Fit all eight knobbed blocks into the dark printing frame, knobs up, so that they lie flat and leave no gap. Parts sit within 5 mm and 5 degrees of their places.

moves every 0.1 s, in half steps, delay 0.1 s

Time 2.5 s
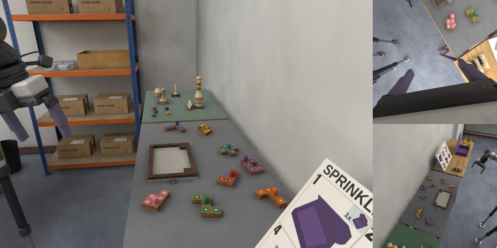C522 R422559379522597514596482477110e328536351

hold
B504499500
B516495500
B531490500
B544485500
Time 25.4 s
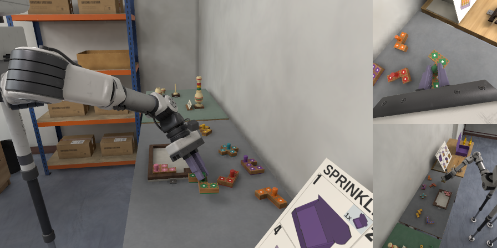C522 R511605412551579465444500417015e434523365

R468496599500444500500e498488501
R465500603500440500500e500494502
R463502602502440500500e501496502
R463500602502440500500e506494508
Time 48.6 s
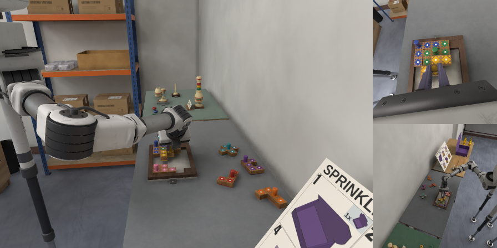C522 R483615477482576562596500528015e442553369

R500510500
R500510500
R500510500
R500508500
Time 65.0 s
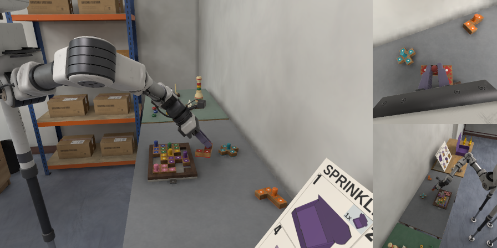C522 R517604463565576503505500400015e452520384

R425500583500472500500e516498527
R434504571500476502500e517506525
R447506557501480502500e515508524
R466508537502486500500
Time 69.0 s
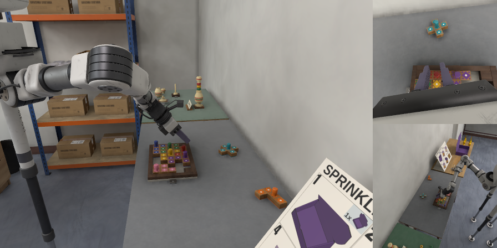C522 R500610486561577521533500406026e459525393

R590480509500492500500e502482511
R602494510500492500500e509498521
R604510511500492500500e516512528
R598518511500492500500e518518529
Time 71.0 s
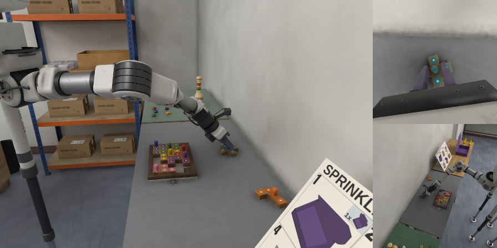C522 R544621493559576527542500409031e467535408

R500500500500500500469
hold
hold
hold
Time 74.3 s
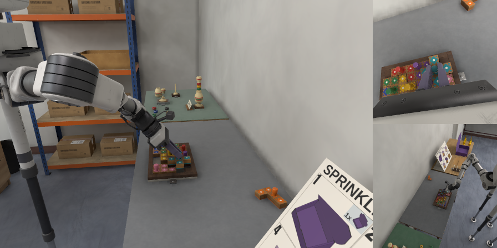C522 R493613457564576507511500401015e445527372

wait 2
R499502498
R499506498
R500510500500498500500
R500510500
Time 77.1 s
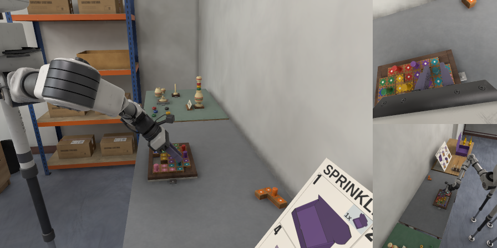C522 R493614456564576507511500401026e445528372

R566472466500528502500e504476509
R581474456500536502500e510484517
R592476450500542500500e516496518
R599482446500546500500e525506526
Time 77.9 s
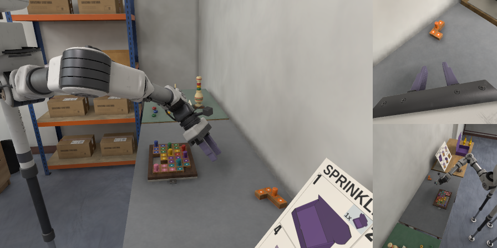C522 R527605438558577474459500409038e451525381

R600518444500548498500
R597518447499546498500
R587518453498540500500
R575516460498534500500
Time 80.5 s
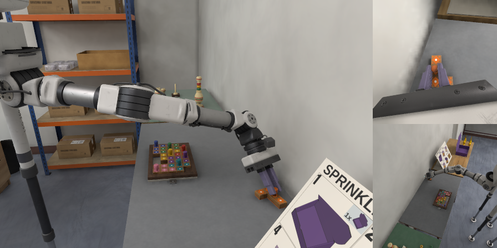C522 R567622413536577447417500445015e467550409

hold
R500490500
R500470500
R498448501
R495432503
R495440503
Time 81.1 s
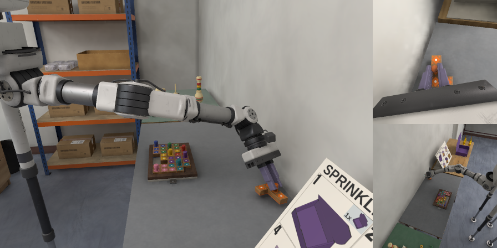C522 R567616413536577447417501444015e467546408

R498468501
hold
hold
hold
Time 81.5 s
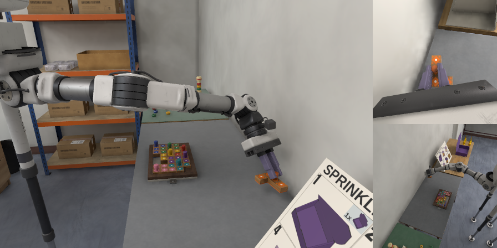C522 R566608413536577447417500445015e466542406

R490492508500488500500
R478484515500476500500
R464480522500464500500
R456484529502456500500
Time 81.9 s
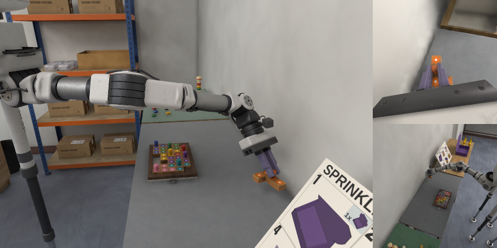C522 R564606415540576450422500438015e464539401

R448492537502448500500
R441498539501442502500
R438500543500440502500e449468430
R436500544500440502500e452470441
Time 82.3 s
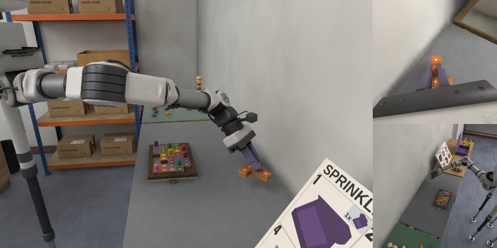C522 R553604422556576468449501414015e455531385

R436502544502440500500e450476443
R436502544502438500500
R434502544501438502500
R434502544500440502500
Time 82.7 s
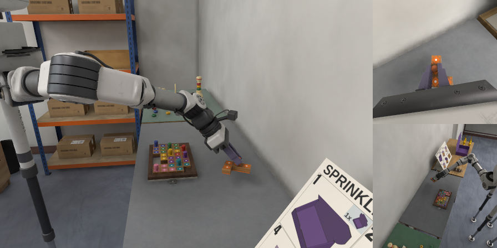C522 R540604432564576494491501400015e445526373

R432500543500440500500e458474469
R430500545502438500500e462464479
R430500545501438502500e466458486
R430500543501438502500e471478485
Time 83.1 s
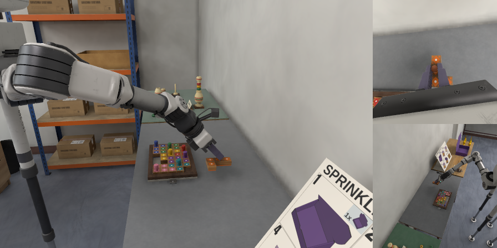C522 R525604441560577522534500406015e436521366

R428502542500438502500e474498481
R428500542502440500500e476500482
R428500542502440500500e480526479
R429500539502440500500e477554468
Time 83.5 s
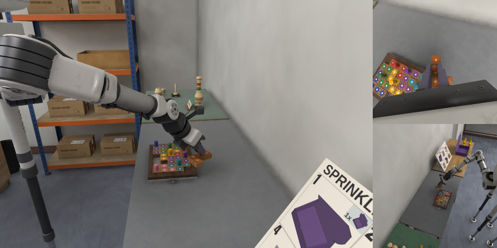C522 R510604450545577546571501430015e430518363

R427500540501440502500e479576466
R425500540502440500500
R423500539500438500500
R423500537500438502500
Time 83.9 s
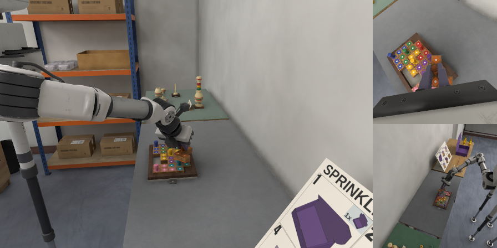C522 R494604458522577560594500465015e426531357

R424500535500438502500
R426500534501440502500
R436502528502448500500
R449506523500458500500
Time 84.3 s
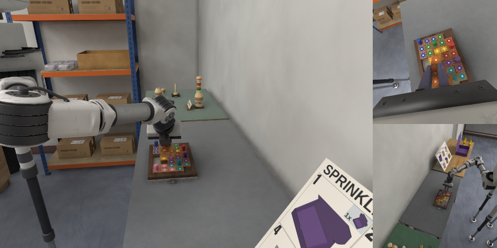C522 R478604465493577564600501509015e428541357

R466522514500472502500
R480536507500484502500
R491540504
R498534501
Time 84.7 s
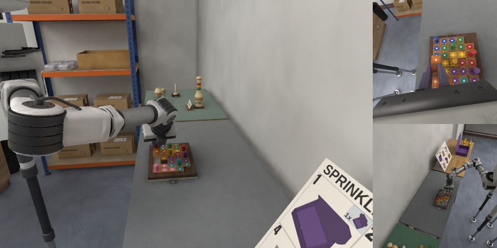C522 R470608469479576561595501531015e432546360

R500522500
hold
hold
hold
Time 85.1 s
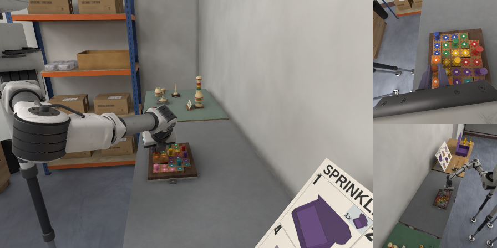C522 R470613469479576561595501532015e432549360

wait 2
R500502500
R498506500500498500500
R498510500
R500512500
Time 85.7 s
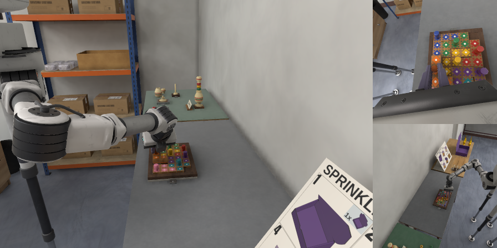C522 R469614469478577561595501532015e432549360

R500512500
R500512500
R500512500
R500512500
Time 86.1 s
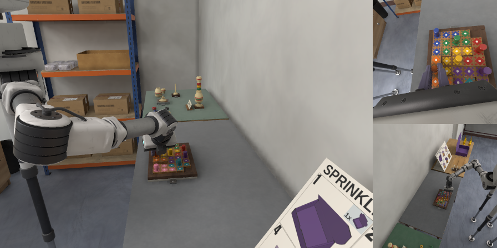C522 R470617469478577561595501533015e433551361

R500510500
R500510500
R500508500
hold
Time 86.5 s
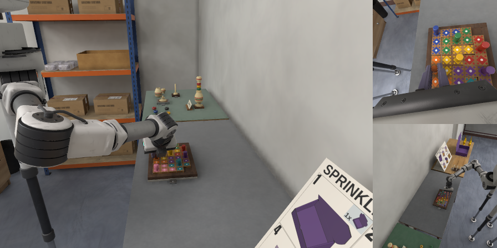C522 R470619469478576561595501533015e433552361

hold
R500502500498500500511
hold
hold
hold
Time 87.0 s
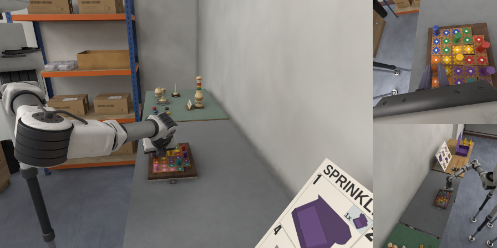C522 R469619469479577561595501533015e433552361

hold
hold
R500486500
R500462500
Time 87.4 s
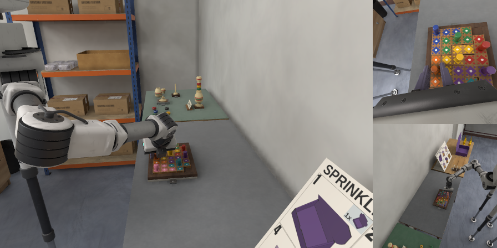C522 R470619469479577560595501533026e433552361

R502444499500506500500
R508444494500514500500
R513446489500524500540
R520446486499536498540
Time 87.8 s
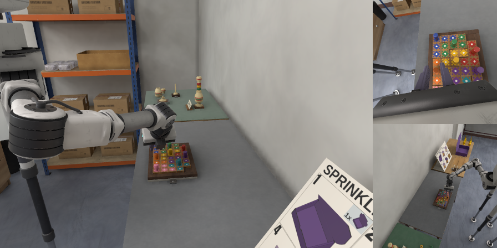C522 R470610468481577561596501528026e431546359

R523444483497544497540
R525442479496550499540
R526446477498550500540
R524452477498546500540
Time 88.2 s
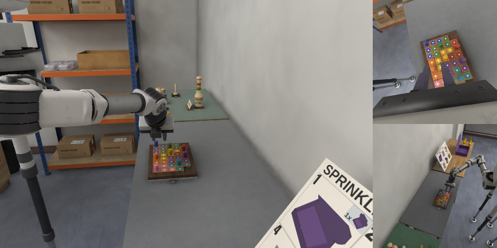C522 R475598465501578562600500498037e424533355

R519462480498538500529
R516472485498530500500
R510484492500518500500
R505494497500508500500
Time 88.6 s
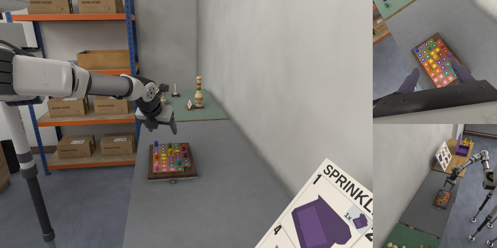C522 R479589461519579558595500470080e418518355

hold
hold
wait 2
R499500498
hold
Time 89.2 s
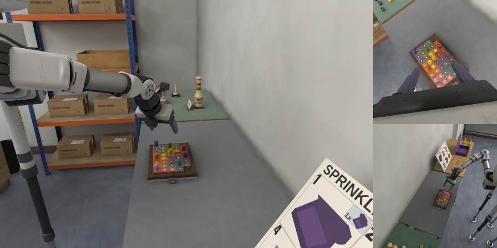C522 R479588460521579557594500466080e417516356

hold
hold
hold
hold
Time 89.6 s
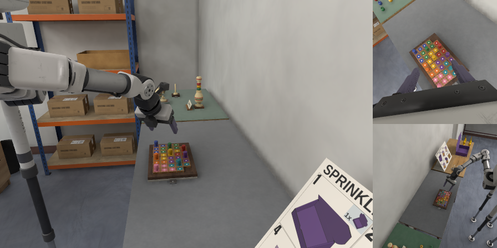C522 R479588460521579557594500466080e417516356

hold
hold
hold
hold
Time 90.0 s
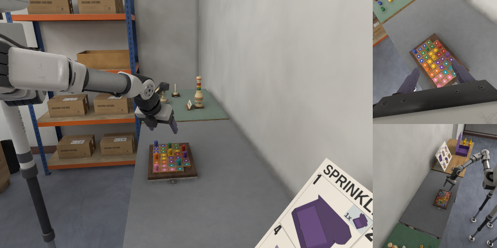C522 R479588460521579557594500466080e417516356

hold
hold
hold
hold
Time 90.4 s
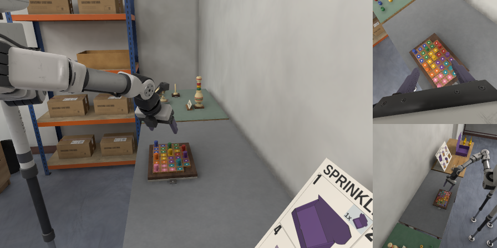C522 R479588460521579557594500466080e417516356

done
